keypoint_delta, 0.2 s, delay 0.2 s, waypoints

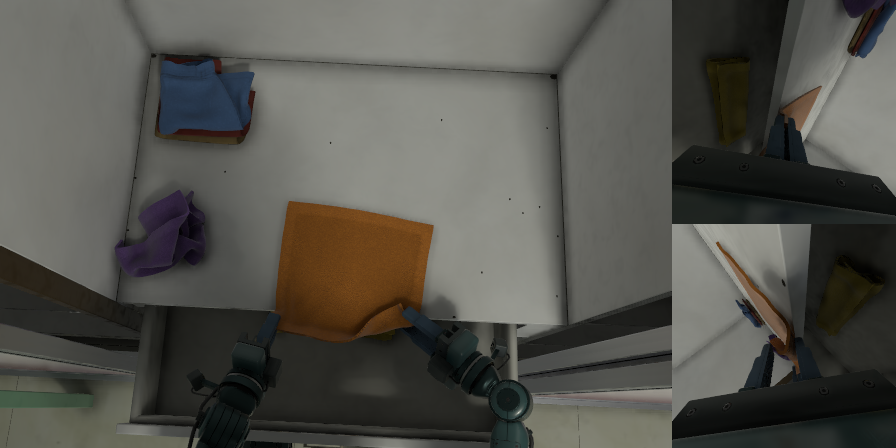R 138 1110 138, -70 34 63, -1 88 -48, 30. L -94 1108 135, 28 53 80, 3 -84 54, 3. Base. Camera 1916, 1 96 27, 100 -1 0

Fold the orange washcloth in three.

R497500496505487509506506505 L500500501500504497501496502 B499500500
